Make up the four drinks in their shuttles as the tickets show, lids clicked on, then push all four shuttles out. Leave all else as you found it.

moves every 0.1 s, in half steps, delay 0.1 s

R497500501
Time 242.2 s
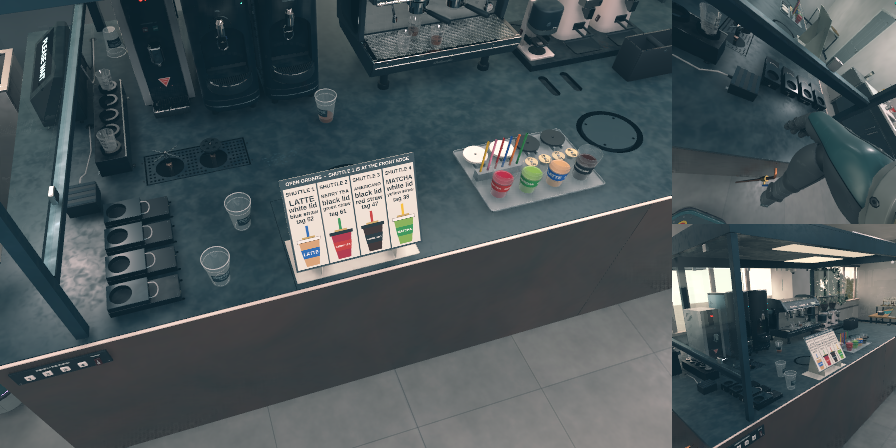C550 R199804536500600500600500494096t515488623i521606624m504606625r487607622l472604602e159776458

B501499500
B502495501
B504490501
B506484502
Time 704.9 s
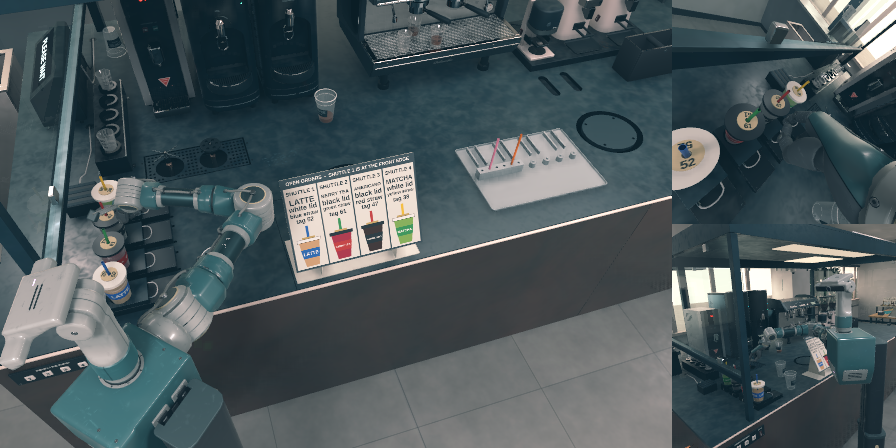C550 R348801495505600494438507578000t533578595i529610621m505540564r490537559l478538555e445749472

R560510413495504496500
R560510413495506496500
R562512414493506495500e546460471
R561516417493506495500
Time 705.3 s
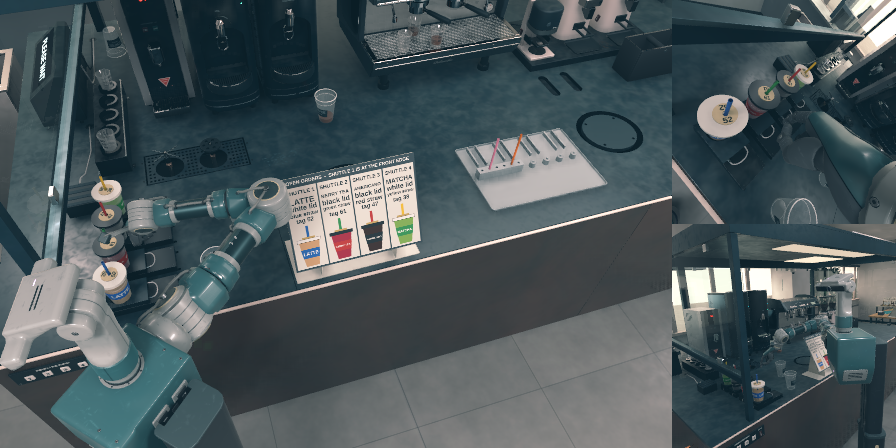C550 R360803479507599491441511580000t533578595i529610621m505540564r490537559l478538555e453741468

R556536431495504496500
R547562449497504497500
R533584478
R518598502498500499500
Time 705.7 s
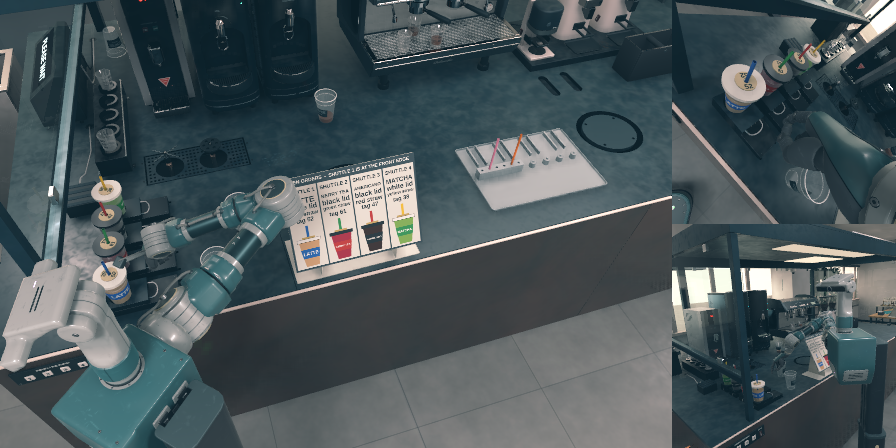C550 R372816466508599488444514582000t533578595i529610621m505540564r490537559l478538555e459735464

R512602515
R509600518
R507590511
R502578505
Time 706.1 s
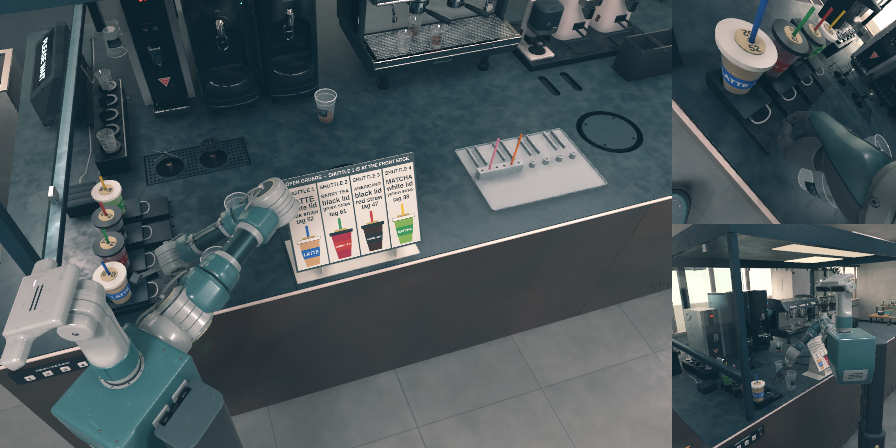C550 R374835469509599487444515581000t533578595i529610621m505540564r490537559l478538555e456740467

R492558497
R482538492
R474520489
R468510489
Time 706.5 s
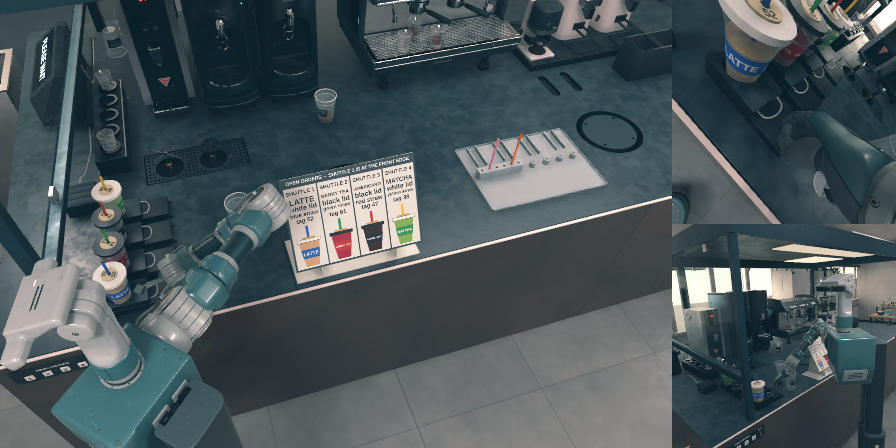C550 R371847469509599487444515581000t533578595i529610621m505540564r490537559l478538555e449750470

R454502486500496500500
R441500482500494500500
R431498478500492500500
R429498478500490500500i503502499
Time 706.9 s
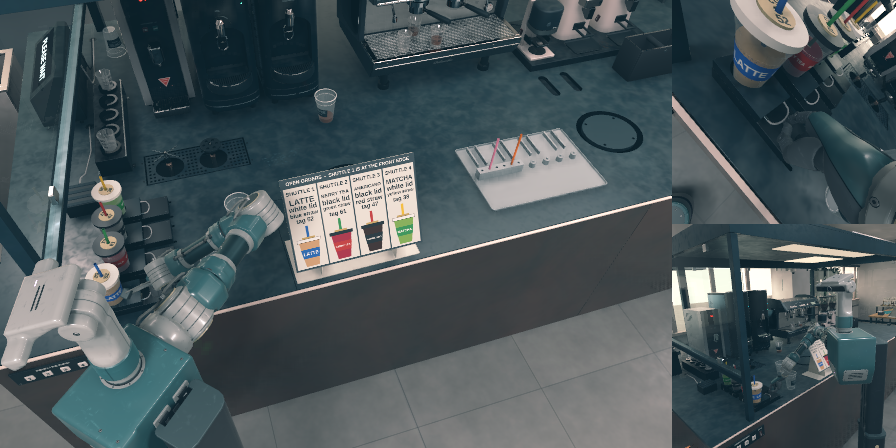C550 R362848466509599488442515580000t533578595i527609622m505540564r490537559l478538555e444756472

R428498477500490500500e450536510
R429496478500490500500i504502499
R431496478499490502500
R437498480499490502500
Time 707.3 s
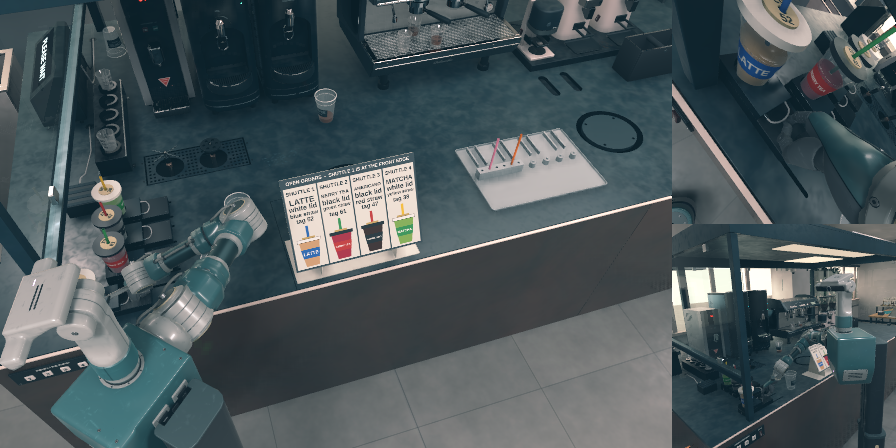C550 R347848463510599488437516576000t533578595i528609621m505540564r490537559l478538555e433765474

R449496482502492501500
R460496486502494501500i503502500
R466498488
R468498489499496502500i503502499
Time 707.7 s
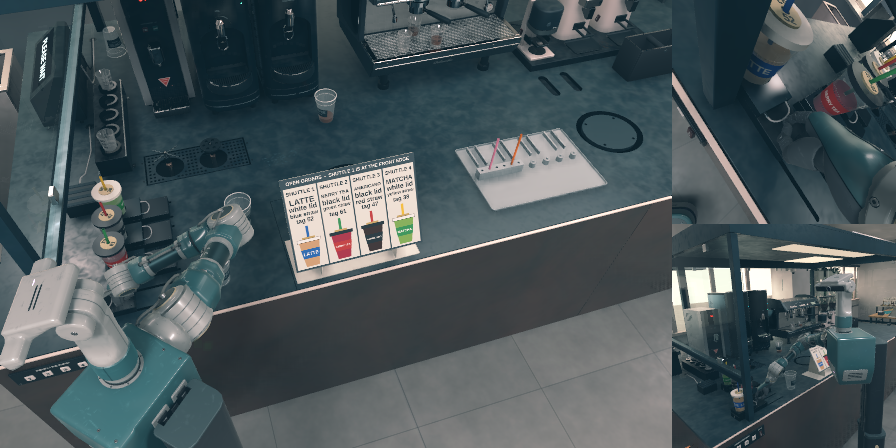C550 R337848460511599489434515573000t533578595i529610622m505540564r490537559l478538555e424771474

R480498491i503503498
Ri505503498
Ri506505498
Ri507506498
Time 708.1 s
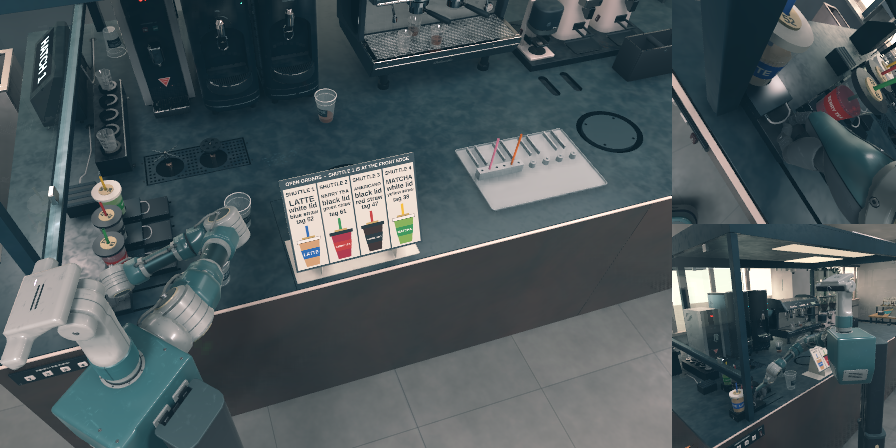C550 R335848459510599489434515573000t533578595i526606623m505540564r490537559l478538555e421773474

R498496495i507507497
R521494501i508506497
R548492508502498501500
R579490517508502501500i505505497
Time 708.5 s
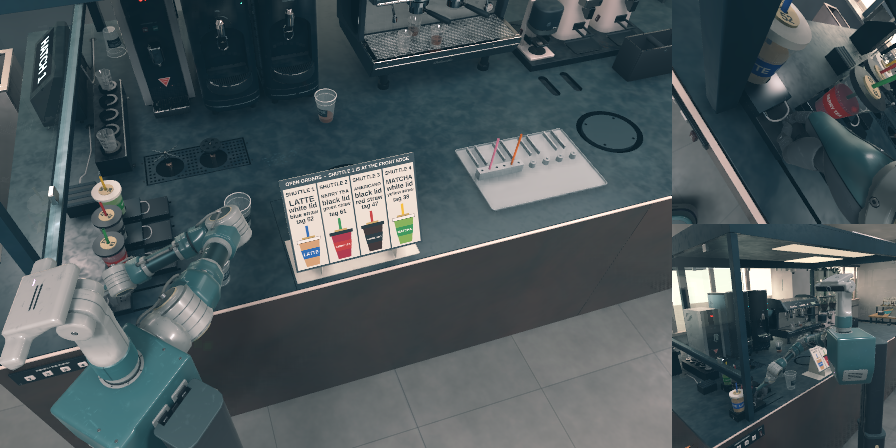C550 R337848460510599489433515573000t533578595i532611621m505540564r490537559l478538555e423772474

R598490522513508500500i497499500
R607492522515510499500i495498501
R603492525515512499500i495497502
R594492535515512499500
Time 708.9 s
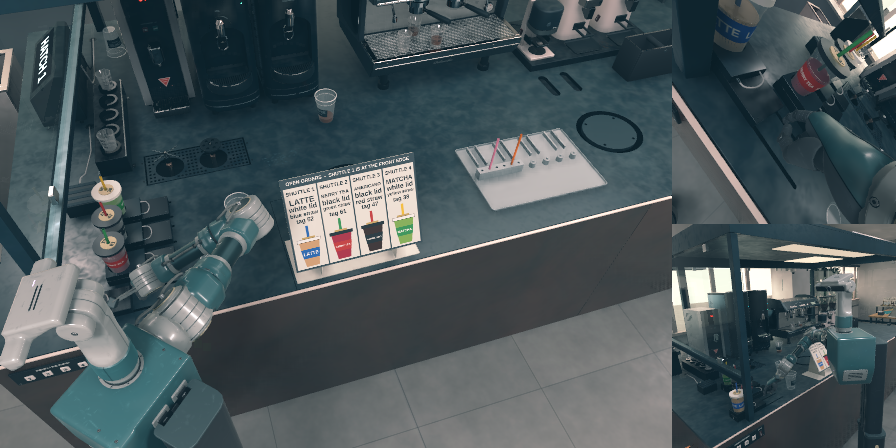C550 R360845466510600499439507579000t533578595i530611621m505540564r490537559l478538555e442759472

R580494551515510499500
R545498573511508500500
R508502592506504500500
R483504598
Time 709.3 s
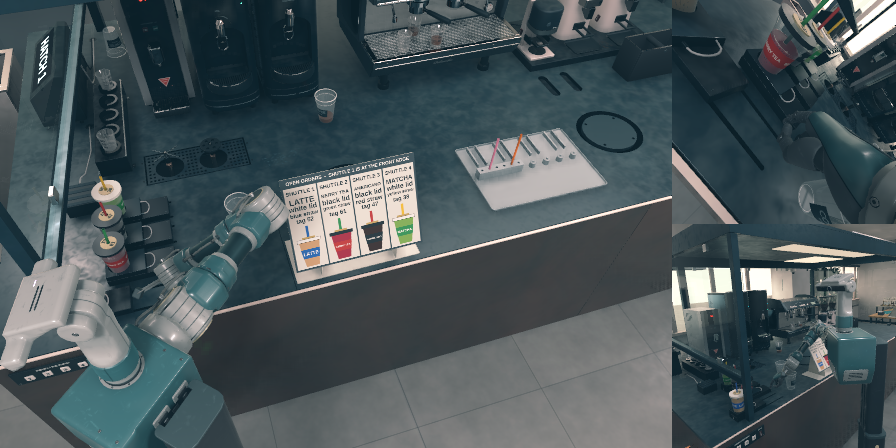C550 R371845482510599506443500582000t533578595i529610621m505540564r490537559l478538555e448751470

R474508588
R472514562
R473518535
R471514509
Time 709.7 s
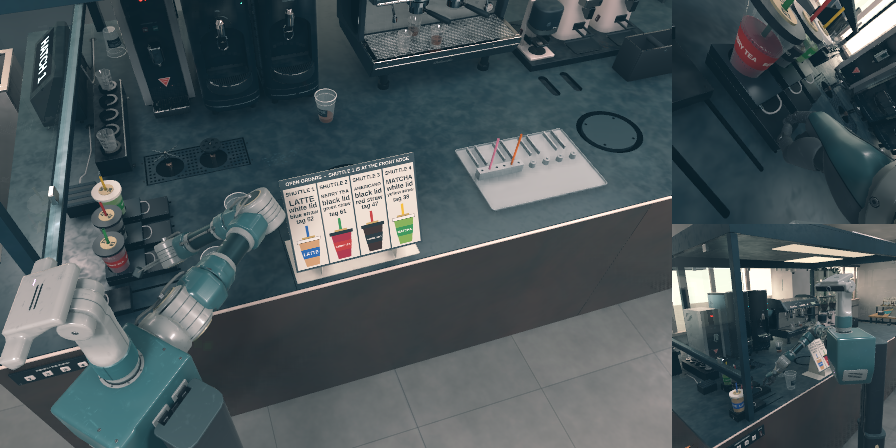C550 R366848496510599506443501582000t533578595i529610621m505540564r490537559l478538555e446753471

R467510493
R455504484499498502500
R445500481496494505500
R435498480495490507500e466522507
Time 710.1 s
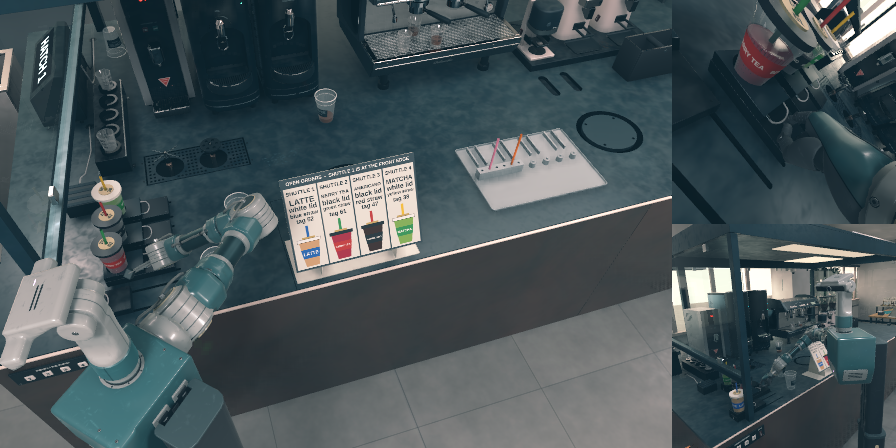C550 R358850496509599506443501582000t533578595i527609622m505540564r490537559l478538555e441759473

R429498478495490507500i503502499e461522508
R428498477496490505500
R429498478496490505500i504502499
R433498479495490507500i504502499
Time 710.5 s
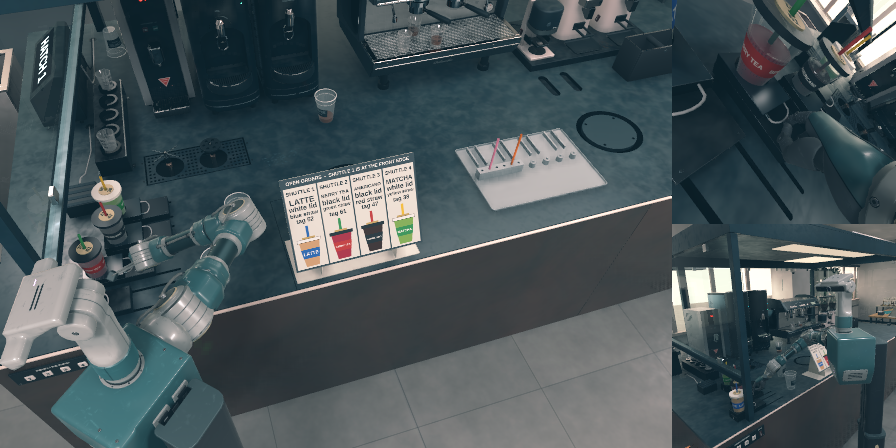C550 R343850492505600503438501578000t533578595i527609622m505540564r490537559l478538555e432765474

R437498480497490508500i504502499
R449498482498492506500
R459498484
R467498486499496502500i503503499
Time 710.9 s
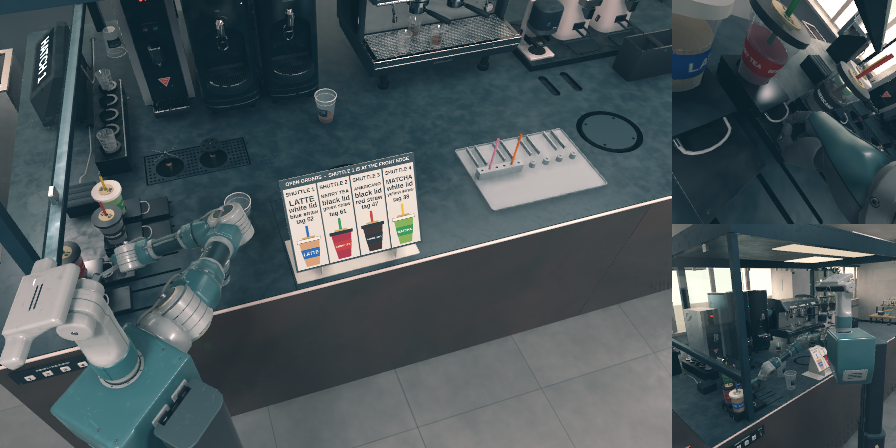C550 R330850488501600500433501575000t533578595i529609622m505540564r490537559l478538555e424770474

R470498488499496502500
R482498492
hold
Ri506505498
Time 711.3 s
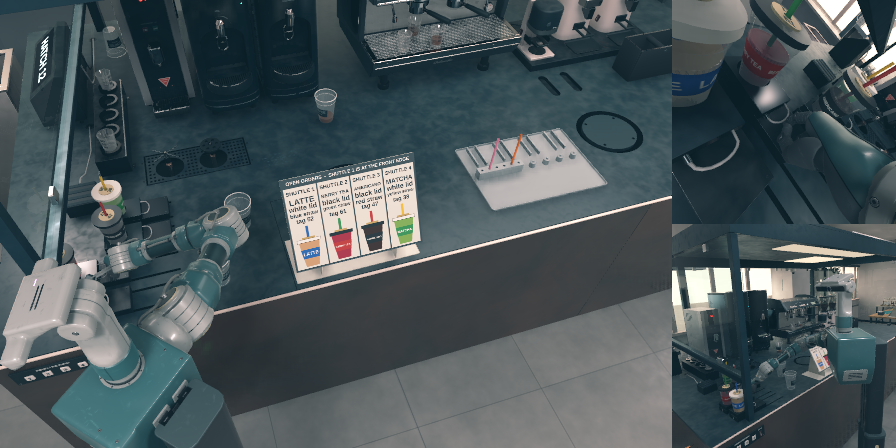C550 R326850487501600500433500574000t533578595i527607622m505540564r490537559l478538555e420772474

R494498494
R498498495i507506497
R521496501
R550492509501498503500i507507497
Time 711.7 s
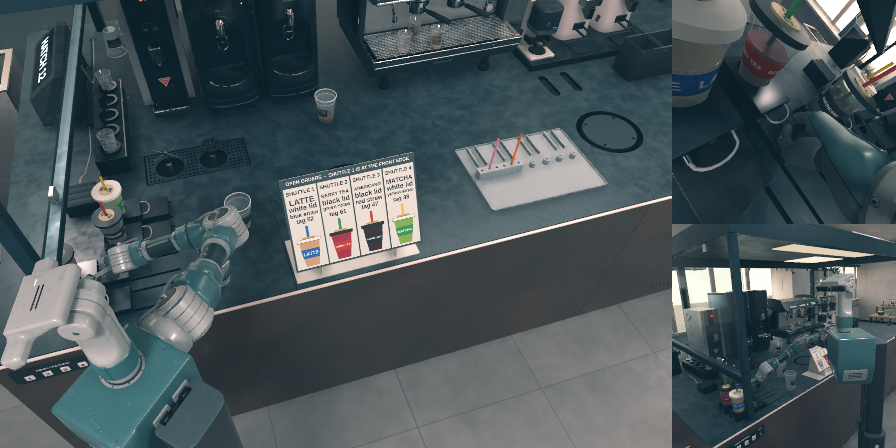C550 R327850487500600500433500574000t533578595i530610621m505540564r490537559l478538555e422772474

R580490519503504503500
R604490523507508505500i498499501
R610490525508512507500i496496502
R607490527508512507500i496496502
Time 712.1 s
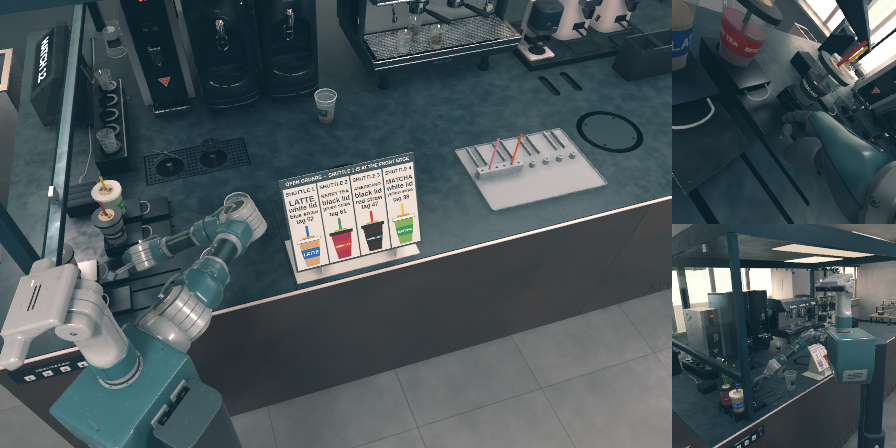C550 R344848492497600504436495577000t533578595i532613620m505540564r490537559l478538555e433765474

R594492541507512505500
R577494559507512505500i499499500
R540498580505508504500
R503500594
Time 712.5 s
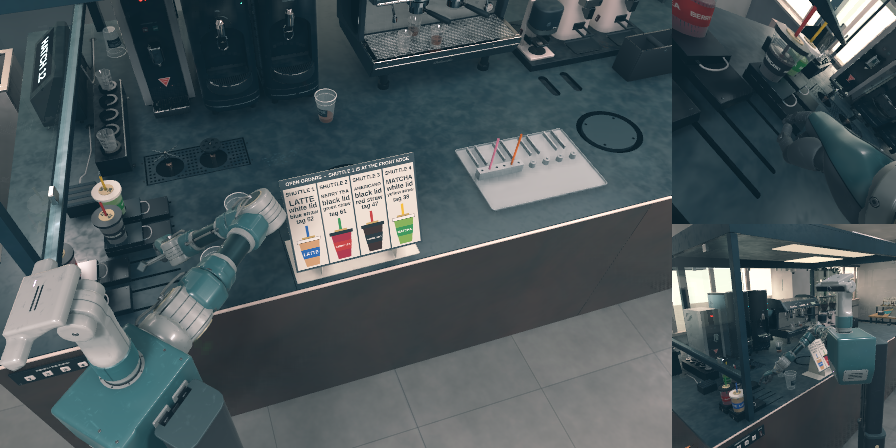C550 R363847506493599509444488582000t533578595i529609622m505540564r490537559l478538555e447753471

R481506597
R474510586
R472514556
R470516526502502501500e463524508
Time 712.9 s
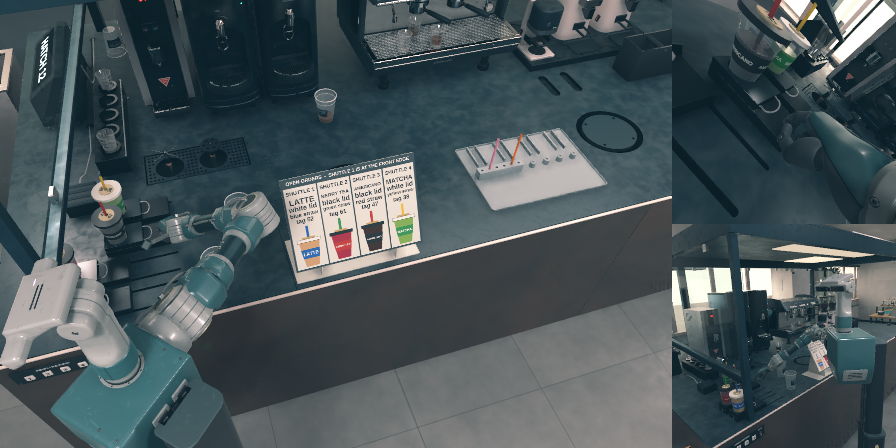C550 R358849523493599509444489582000t533578595i529610621m505540564r490537559l478538555e442758472

R468512501e468520506
R463506489
R455506482
R440500479
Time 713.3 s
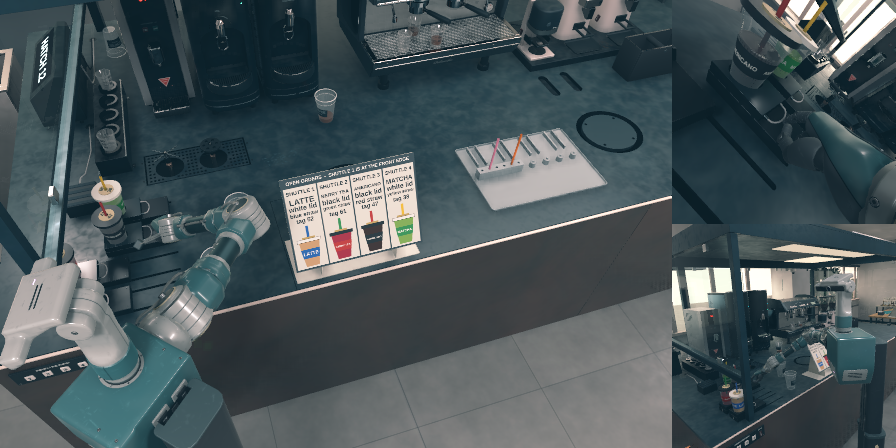C550 R351852524494599510444488582000t533578595i528609622m505540564r490537559l478538555e435763474

R427498472
R425498472i502503499
R427498472i503503499
R429498473500498500500
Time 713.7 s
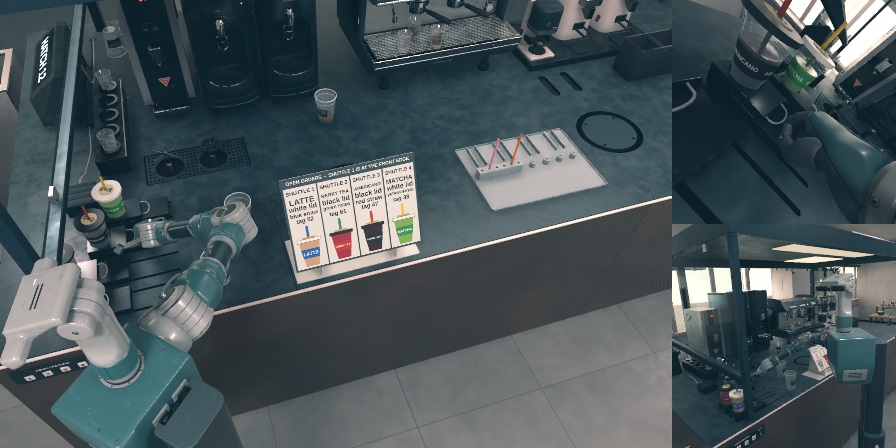C550 R335852519493599510445488583000t533578595i527609622m505540564r490537559l478538555e424771474

R430496476
R435496475i503503499
R446498479
R455498482i503503499
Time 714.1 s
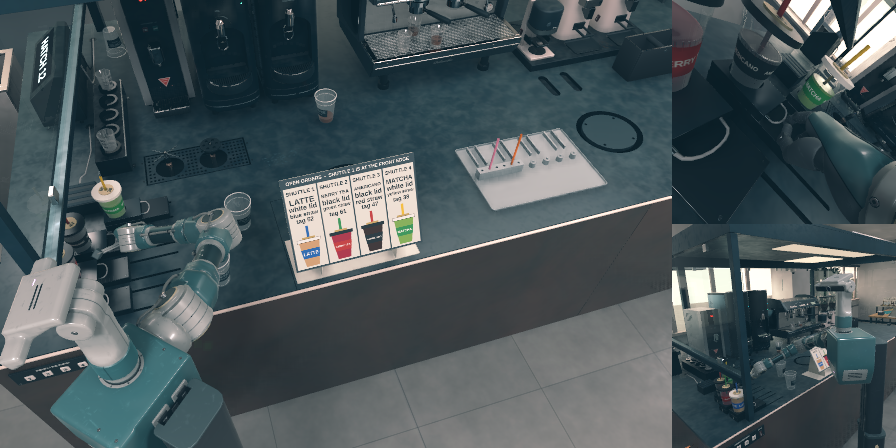C550 R323852516494599510445488582000t533578595i528610622m505540564r490537559l478538555e416774474

R463496485i503502499
R467496486i503503498
R480496491e481498500
Ri504504498
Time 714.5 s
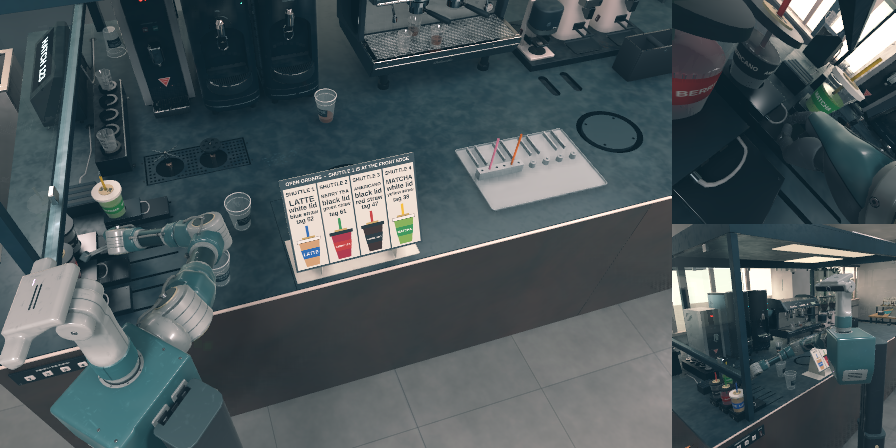C550 R316852514494599510445488583000t533578595i527608622m505540564r490537559l478538555e410777473

hold
Ri506505498
R498496493
R521494501
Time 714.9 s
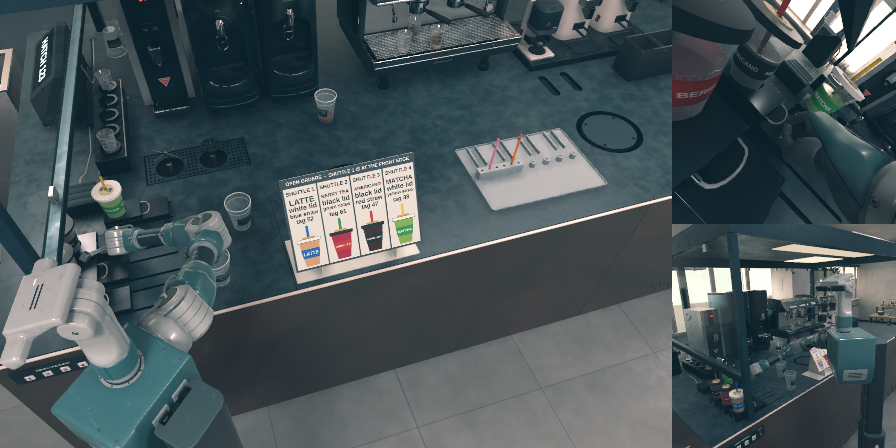C550 R316852514494599510445488583000t533578595i527608622m505540564r490537559l478538555e409776473

R547490510i507505498
R580488519504498501500i504503498
R601490527507498505500i498498501
R608490529509500505500i496497501
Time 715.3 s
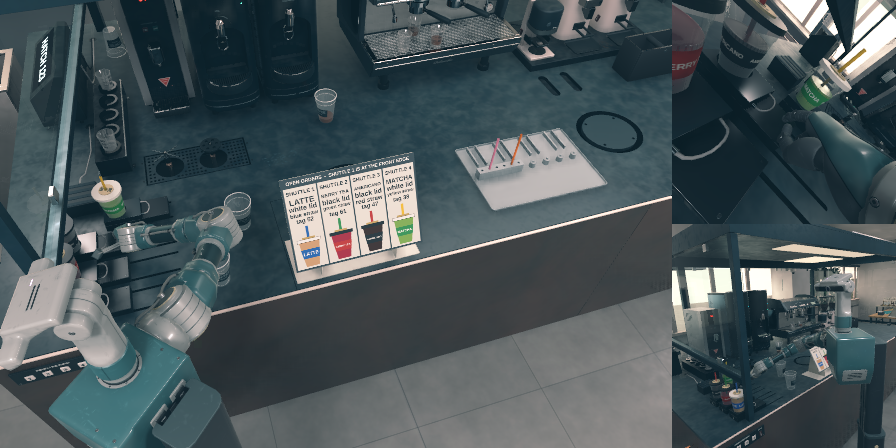C550 R330851518492599512444485582000t533578595i533613620m505540564r490537559l478538555e422771474

R604492530509500505500i496497502
R595492537508500507500
R584492550507500505500
R553496573505500504500
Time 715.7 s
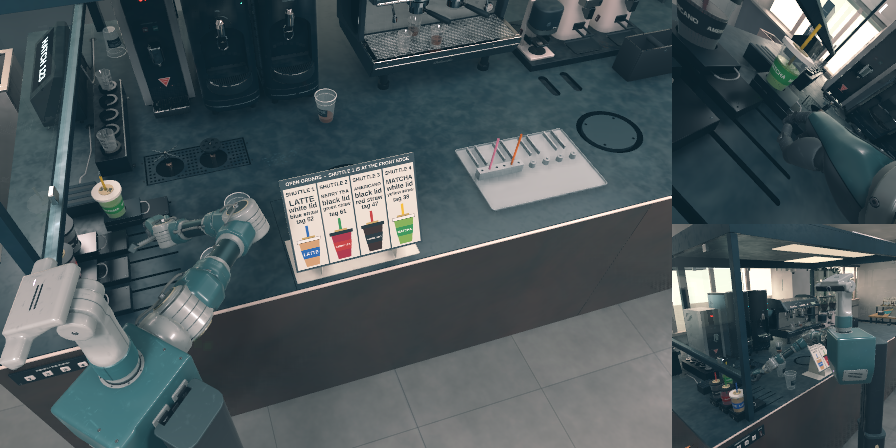C550 R349849526488598518445478581000t533578595i529610622m505540564r490537559l478538555e435765473

R517500593
R488506595
R475508591e420522512
R473512567
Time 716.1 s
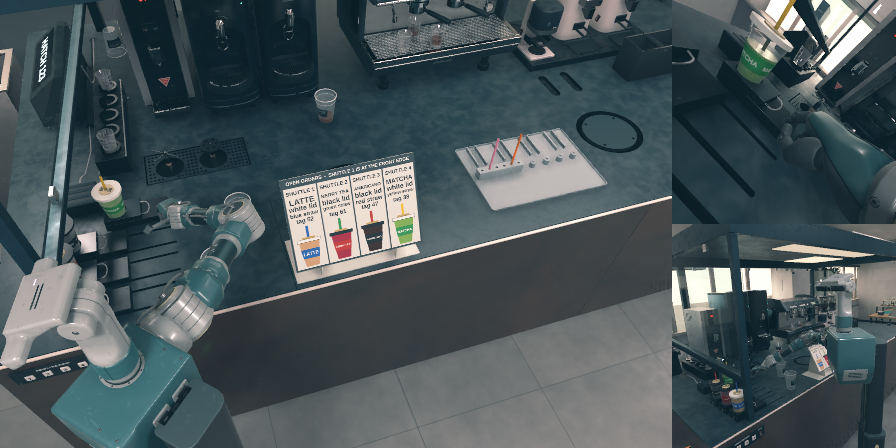C550 R352851546487597518445477580000t533578595i529610622m505540564r490537559l478538555e432766474

R473512541
R472514514
R466508495
R455504482502498501500
